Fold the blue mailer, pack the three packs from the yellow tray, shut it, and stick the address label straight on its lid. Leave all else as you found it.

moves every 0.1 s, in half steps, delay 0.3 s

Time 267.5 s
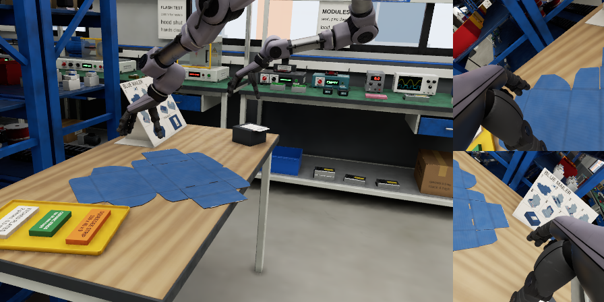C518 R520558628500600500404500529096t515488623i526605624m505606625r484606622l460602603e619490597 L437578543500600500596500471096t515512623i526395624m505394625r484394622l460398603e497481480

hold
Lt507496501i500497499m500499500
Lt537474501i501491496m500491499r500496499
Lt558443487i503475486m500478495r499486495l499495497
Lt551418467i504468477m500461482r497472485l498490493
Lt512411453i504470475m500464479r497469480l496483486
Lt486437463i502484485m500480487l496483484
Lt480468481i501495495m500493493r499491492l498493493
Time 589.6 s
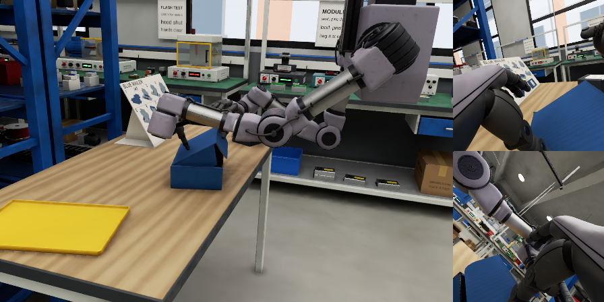C518 R500574560451556433488420442096t516489622i525601626m505601626r484601622l461598605e600589597 L466584563531573561535551421093t515507625i525399625m505399625r484399622l461403606e537559502

L500502500
R498504503 L502504501
R497510505 L503508502
R493512503 Lt499502500
R490510501t497499500 L503506502
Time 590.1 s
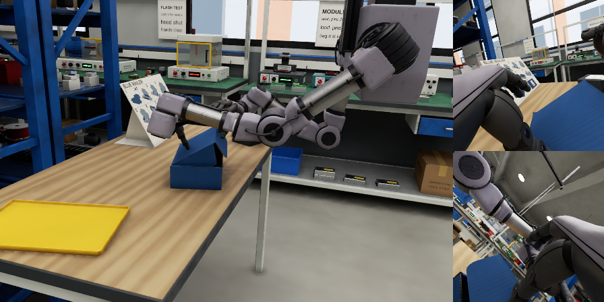C518 R500574560451556433488420441095t515491622i525601626m505601626r484601622l461598605e600589597 L466584563531573561535551421093t515507624i525399625m505399625r484399622l461403606e537559502

R488508500
R489508498501500503500 L503504499t501503499
R489508498 L503504499
R489506498t497502500
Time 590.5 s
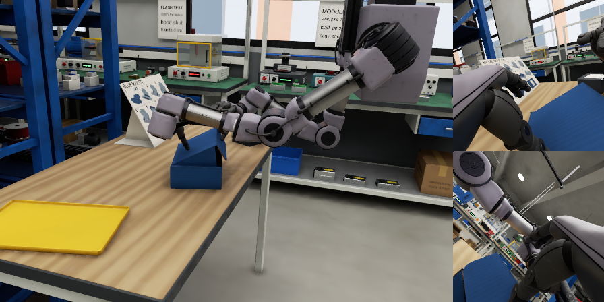C518 R499576561451556433488420441096t516488621i525601626m505601626r484601622l461598605e600589598 L467584563531573561535550421092t514506625i525399625m505399625r484399622l461403606e537559503

Lt502504499
R497500498t496503501
Rt496503501 Lt502504499
hold
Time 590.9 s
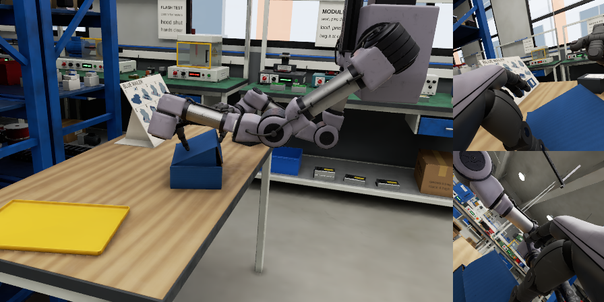C518 R497577561451556434488420441096t515487621i525601626m505601626r484601622l461598605e598588598 L467585563531573561535550421092t514506624i525399625m505399625r484399622l461403606e537559502

Lt503504499
R502494501 L500502500
R505484503 L497500501
R508472502 L497498501
R510466499497498501500 L498498499
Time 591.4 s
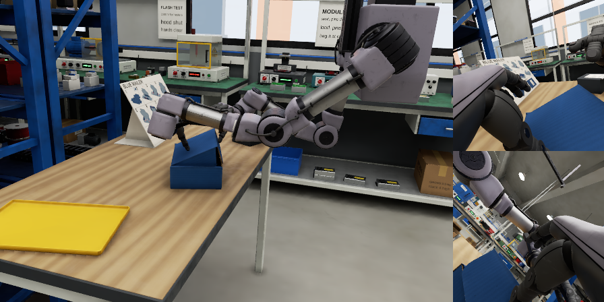C518 R496577561451556434488420441096t515487621i525601626m505601626r484601622l461598605e598588598 L467585563531573561535550421093t515507624i525399625m505399625r484399622l461403606e537559503

R520470491490492505500 L498498499
R530482478485488509500t500501501
R536500464482488510500t503502503
R535514458480488509500t503503503 Lt500502499
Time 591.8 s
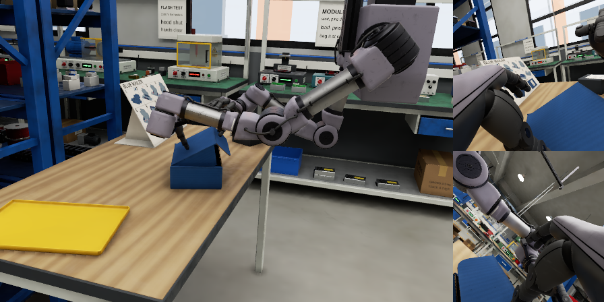C518 R498571561451555432489419442096t512489621i525601626m505601626r484601622l461598605e598588599 L466584563531573561535550421094t516508624i525399625m505399625r484399622l461403606e536558502

R515524472 Lt500500499
R494528491 Lt499500500
R481526500500498500500 Lt500498501
R478524498t500499500 Lt500496501
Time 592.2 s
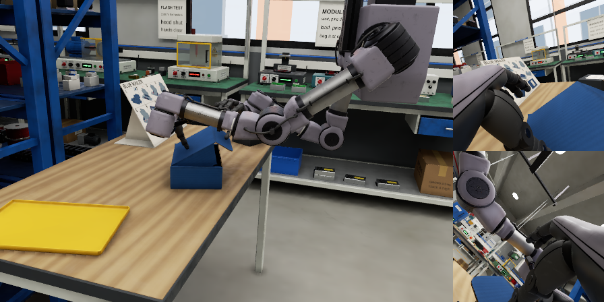C518 R505572553454542422499412453094t514492624i525601626m505601626r484601622l461598605e603589596 L466583563531573561535550421093t516507624i525399625m505399625r484399622l461403606e536558502

R476522497 L500502500t500495501
R476520497 Lt499500500
R475514499t499498499 Lt499503500
R478508498
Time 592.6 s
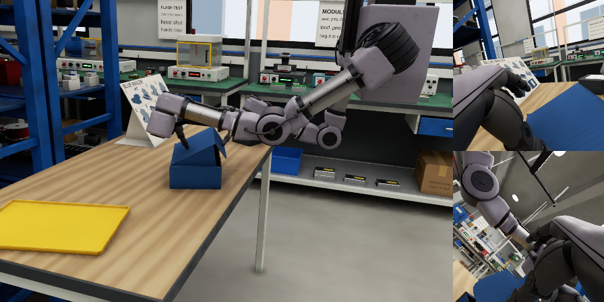C518 R502577553454542422500412453092t515494625i525601626m505601626r484601622l461598605e601589596 L466584563531573561535550421091t516505624i525399625m505399625r484399622l461403606e536558502

R487504499 Lt500505499
hold
Rt496499500 Lt500506498
R498500499
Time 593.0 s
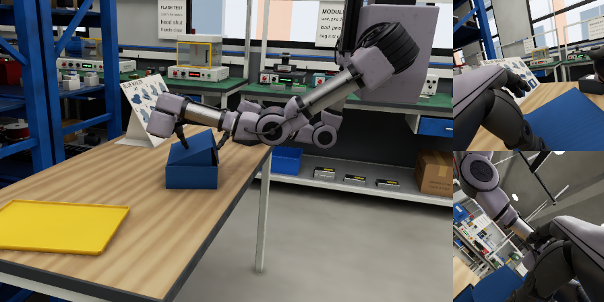C518 R497580553454542422499412453094t517492624i525601626m505601626r484601622l461598605e596588596 L466584563531573561535551421090t515504625i525399625m505399625r484399622l461403606e536558502

R500500500t495499500 L500500500t500507498
R504498500 L490492501497496501500
R511494502t495499499 L476488501493492503500
R511494502t496499499 L451498500489488507500
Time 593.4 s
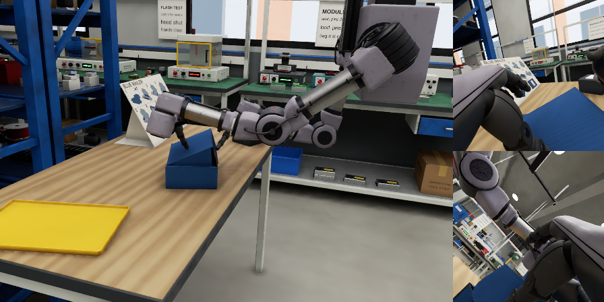C518 R497580552454542422499412453094t517492624i525601626m505601626r484601622l461598605e596588596 L466584563531573561535551421091t515505624i525399625m505399625r484399622l461403606e536558502

R506496501 L429516501485482509500t500498501
Rt499500500 L422528501484480511500t500497501
R500498500t500500499 L429536501481480512500
Rt501500499 L451546500481478512500
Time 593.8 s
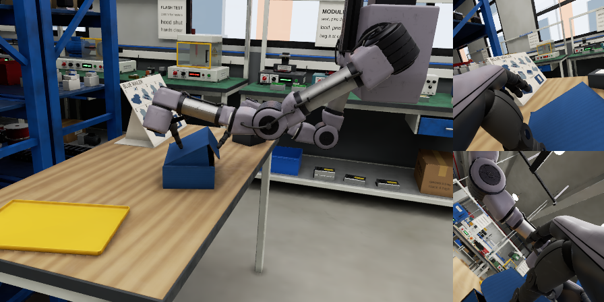C518 R499579553454542422499412453094t512492624i525601626m505601626r484601622l461598605e597588596 L458583563525577558539547421096t515511623i525399625m505399625r484399622l461403606e533554503

L471550501482480510500t500499500
Rt501498500 L493544503489488507500
Rt501498500 L507536504
Rt501499500 L517536503
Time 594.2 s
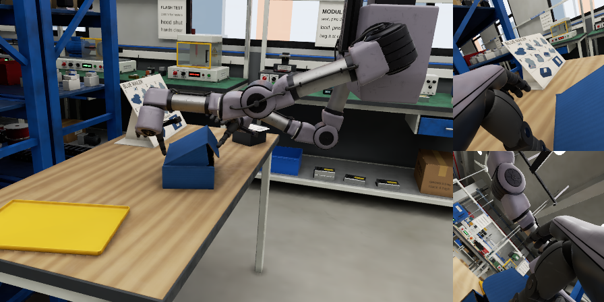C518 R499578553454542422500412453093t513493624i525601626m505601626r484601622l461598605e598588596 L445592563511586550548540422094t515508624i525399625m505399625r484399622l461403606e526541506

R503504499 L526534504t494498500
R498508499 Lt493499500
R491508499 Lt493500500
R489496498 Lt493501500
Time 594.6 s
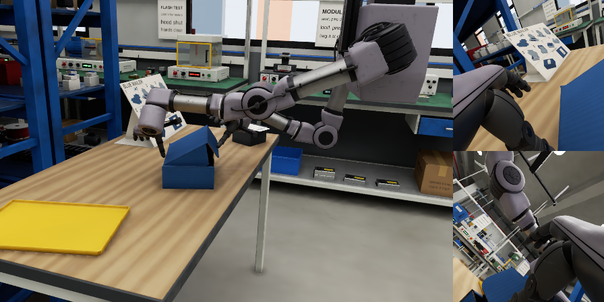C518 R498578553454542422500412453094t515492624i525601626m505601626r484601622l461598605e598588596 L443594563508589546550536421093t520507624i525399625m505399625r484399622l461403606e527542507

R491482499t500499501 Lt493502499
R494478499 L518534504t493502499
R494480499 Lt493502499
R491494499t498500500 Lt493502499
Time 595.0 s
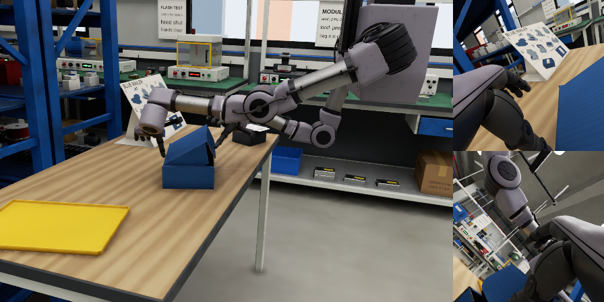C518 R496578552454542422500412453094t516492624i525601626m505601626r484601622l461598605e595588596 L444594563508589545550535421092t517506625i525399625m505399625r484399622l461403606e528544508

R489506498 Lt492503498
R489510498t497500500
R492510498
hold
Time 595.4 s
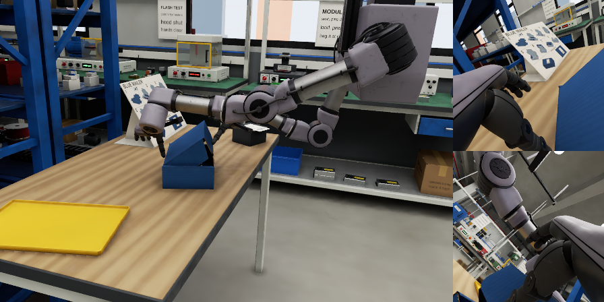C518 R493575552454542422500412453094t517492624i525601626m505601626r484601622l461598605e592587595 L444594563508589545550535421092t516506625i525399625m505399625r484399622l461403606e528545508

R503504499 Lt492503499
Rt497500500
Lt491503498
R503506499 Lt491504498
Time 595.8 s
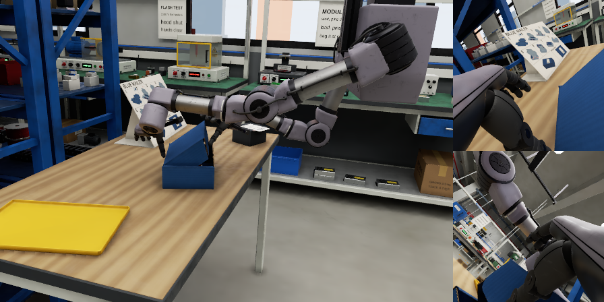C518 R491576552454542422500412453093t516493625i525601626m505601626r484601622l461598605e590586595 L444594563508589545550535421092t516507624i525399625m505399625r484399622l461403606e528545508

R500516500
R498526499t498498499
R500530500
R506528499
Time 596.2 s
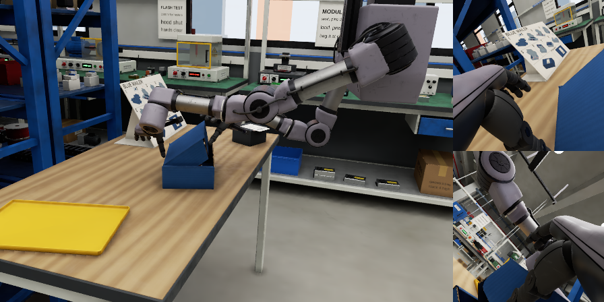C518 R491577552454542422499412453092t515494625i525601626m505601626r484601622l461598605e590586595 L444593563508589545550535421093t515507624i525399625m505399625r484399622l461403606e528545508

R507528500
R510526499
R512524500t501500500
R512522500r500499500
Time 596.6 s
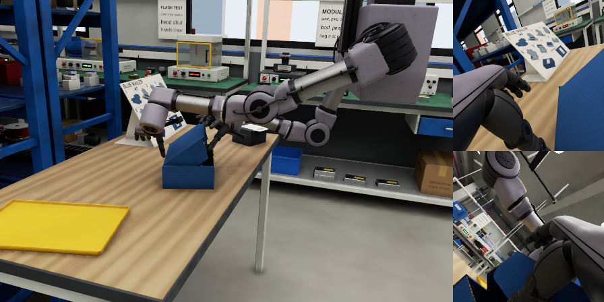C518 R490582552454542422500412453094t514492624i525601626m505601626r484601622l461598605e590586596 L444593563508589545551535421093t515507625i525399625m505399625r484399622l461403606e528545508

R507516500
Rr500497501
Rr500496501 Lt492504497
Rr500495501
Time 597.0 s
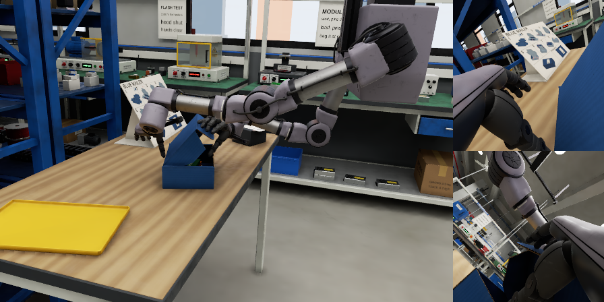C518 R491586552454542422501412453094t514492624i525601626m505601626r484604621l461599605e591587596 L444593563508589545551535421093t515507625i525399625m505399625r484399622l461403606e528545508

R509498501t501504501i500499500m500498500r500497501
R527470510501502491500t501507501i500495500m500495500r500498501l500499500 Lt492503498
R545444518503502483500t501510501i499492500m500492500 Lt492503499
R544436524505504473500t500511500i499490500m500490500l500501499
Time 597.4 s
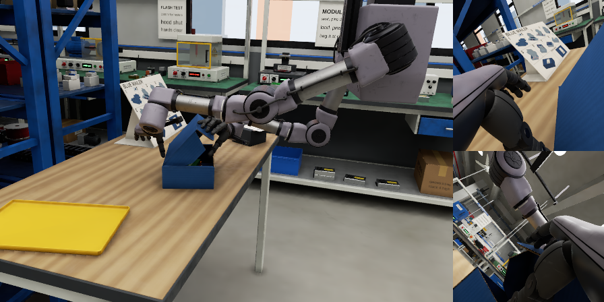C518 R491586552454541422501412453094t514492624i525601626m505601626r484604621l461600605e591587597 L444593563508589545550535421093t515507624i525399625m505399625r484399622l461403606e528545508

R530438528509506463500t500509500i499490500m500489500 Lt492503499
R513438529510506457500t500508500i499490500m500489500 Lt492502499
R497440528510506452500i500496500m500494500l500501500
R484444526510508450500t500511499i500496499r500499500l500498501 Lt493502498
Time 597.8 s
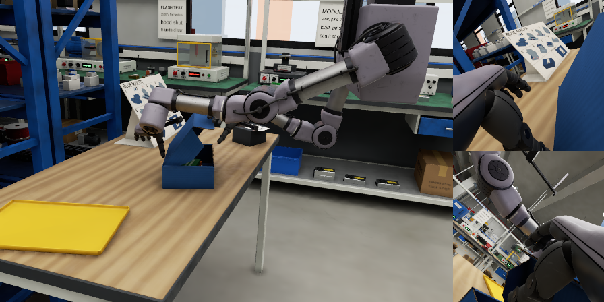C518 R498575557459551424486414450072t515504625i524591626m505592626r484602622l462596606e597588597 L444593563508589545550535421093t515507624i525399625m505399625r484399622l461403606e528545508

R477448526510508450500t500497500i500500499m500499500l501497501 Lt493501499
R474450524510508450500t500499500i500497500m500496500r500496500l501494502 Lt493500499
R467454524511508451500t499500500r501493500l502493502 Lt493498500
R451462522511508451500t500516498i499492500m500497499r501490500l502491502 Lt493497500
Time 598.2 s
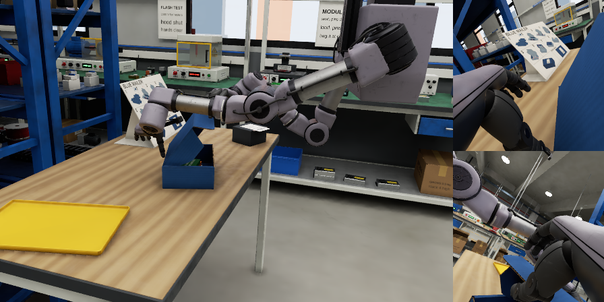C518 R497563563476568431456429446055t515513625i524583625m505584626r484602622l462595607e590586598 L444593563508589545551535421093t515507624i525399625m505399625r484399622l461403606e528545508

R444470519511508455500t502533493i499484498m500494498r501489500l502491501
R466484510507504474500t500496500i500500499m500501500r500500499l501496500 Lt494497500
R493496503t500490501i500504500m500501500r500500499l501497500
Rt499482503i501508501m500502501r501490500l500498500
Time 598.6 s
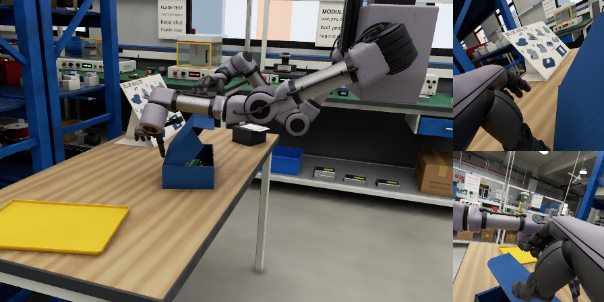C518 R488554568499578437431454444045t515519624i523578625m505580625r485593622l464586609e571578599 L444594563508589545551535421091t515505624i525399625m505399625r484399622l461403606e529545508

Ri500504500m500501500r501488500l500499500
Ri500502500
Rt500499500r500498500
R508504502
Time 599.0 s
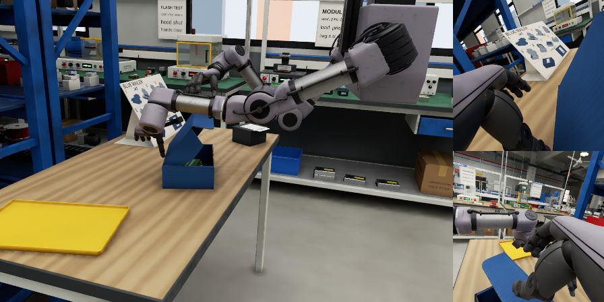C518 R485553569505579438427461444049t515515625i523579625m505580625r486586621l465581609e563573599 L444594562508589544550535421090t515504624i525399625m505399625r484399622l461403606e528545508

R510504504
hold
R506502501
hold
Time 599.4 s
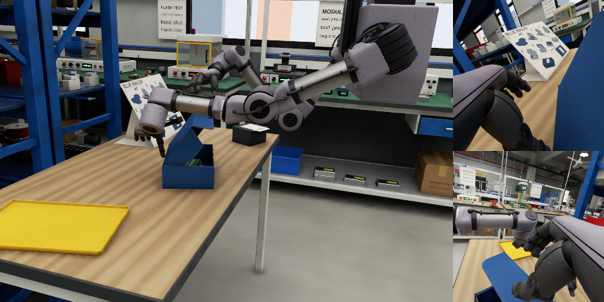C518 R485553569504579438427460444052t515513625i524580625m505580625r486581621l465581609e564573599 L444594562508589544550535421090t515504624i525399625m505399625r484399622l461403606e528545508

hold
R497518498499500497500t500497499i500502500m500502500r500502500l500502500
R489534495500500496500t500494499i501506500m500506500r499506500l499504500
R487542494500500496500t500493500i501507500m500507500r499507500l499503501
R489540495499500494500
R492542498499500494500r500502500
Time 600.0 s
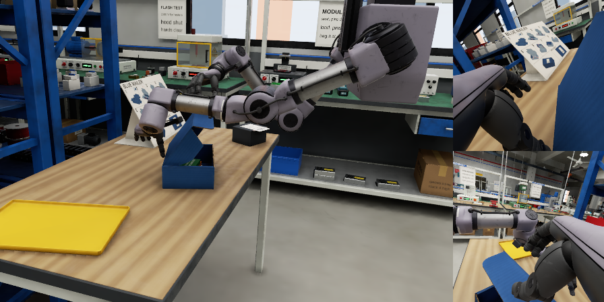C518 R485554569505579438427461444053t515513625i524581625m505581625r486581622l465582609e564574599 L444594562508589544550535421090t515504624i525399625m505399625r484399622l461403606e528545508

R497542501500500496500l499502499
R501540503502500497500
R499538502501500494500
R497536501500500493500l500501500
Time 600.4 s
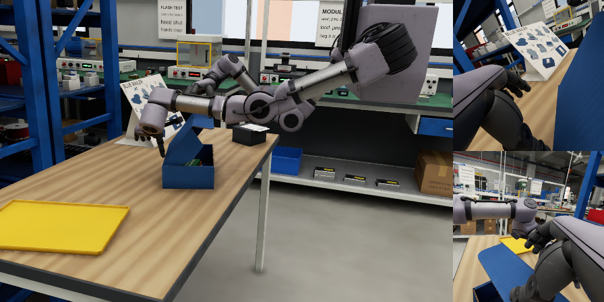C518 R482563567508578438426463444066t515506624i524587625m505587625r486588622l464585610e564574598 L444594562508589544550535421090t515504624i525399625m505399625r484399622l461403606e528545508

R496538500501500491500l500501500
R497538501501500494500l500500501
R497538501500500496500
R503544502t498502499
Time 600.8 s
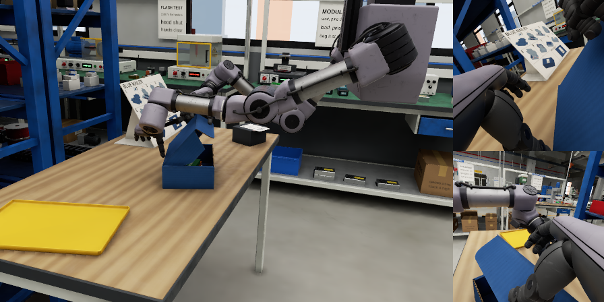C518 R480571567511578438424466444068t516505625i524587625m505588625r486588622l463587609e565574598 L444594562508589544550535421090t515504624i525399625m505399625r484399622l461403606e528545508

R508544502
R509532501t497503500
Rt496503500
R503502502t496504500 Lt495498500
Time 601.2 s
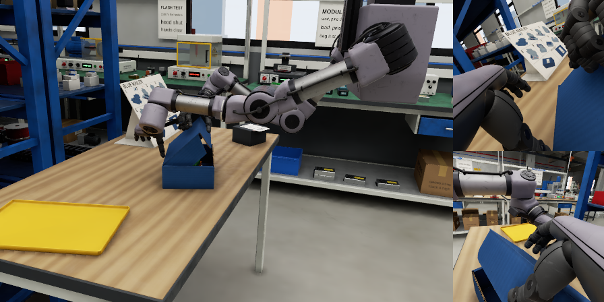C518 R479578567515577438423470444068t517504624i524587625m505588625r486588622l463588609e566575597 L444594562508589544550535421090t515504624i525399625m505399625r484399622l461403606e528545508

hold
Rt496504500
hold
R503504502t496504501
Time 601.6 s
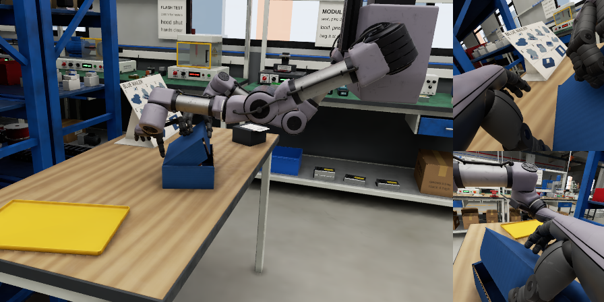C518 R480582567514577438423470444068t516505624i524587625m505588625r486588622l463587610e567576597 L444594562508589544550535421090t515504624i525399625m505399625r484399622l461403606e528545508

R505514503500498500500
R507524504
R510526504500498507500
R512526503501500514500
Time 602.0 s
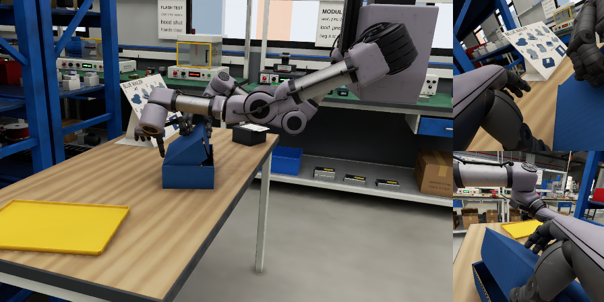C518 R480583567514577438423470444067t515506624i524587625m505588625r486588622l463587610e567576597 L444594562508589544550535421090t515504624i525399625m505399625r484399622l461403606e528545508

R515526502500500516500
R512524503498500515500
R512524503498500515500 Lt496499500
R511522502499500513500t497503499 Lt496499500
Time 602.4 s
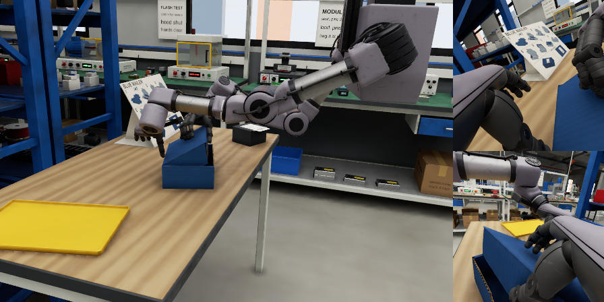C518 R481587568511578439425467443066t515506625i524587625m505588625r486588622l463587610e570578598 L444594562508589544550535421089t515504624i525399625m505399625r484399622l461403606e528545508

R508514502499498509500 Lt496499501
hold
Lt496499500
Rt497502500
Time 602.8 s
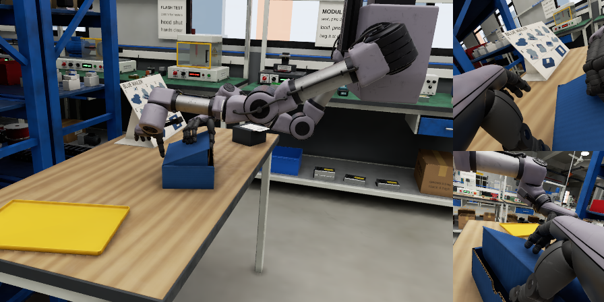C518 R483592568503578438428458444066t515506625i524587625m505588625r486588622l463587610e576581598 L444594562508589544550535421089t515503624i525399625m505399625r484399622l461403606e528545508

R504500500 Lt497500499
R511496502500500493500
R520492503500500484500 Lt497499500
R524494503502498482500t497502500
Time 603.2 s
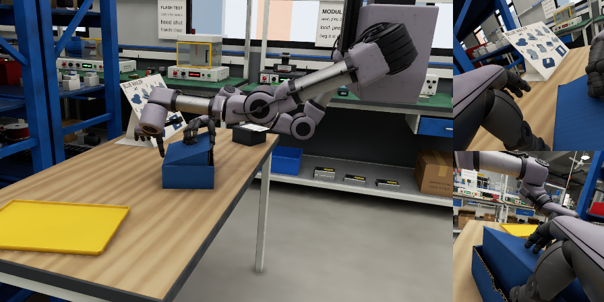C518 R483593568502578438429457444066t515507624i524587625m505588625r486588622l463587610e576581598 L444594562508589544550535421089t515503625i525399625m505399625r484399622l461403606e528545508

R526498504502498482500r500497500
R524508503501498487500t500501500m500498500 Lt494498500
R521520501502498489500t502499500r500495501
R516524500t503498500r501494501 Lt493498500
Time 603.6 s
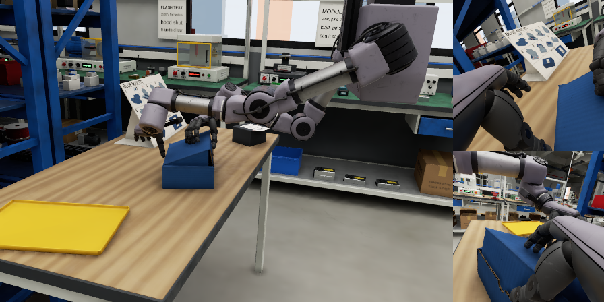C518 R486591568508578438426463444067t513507624i524587625m505589625r485591621l463587610e576581598 L444594562508589545550535421091t517505624i525399625m505399625r484399622l461403606e528545508

R511524502r501494501
R508522502r501494500 Lt492498500
R506518501
R506514501
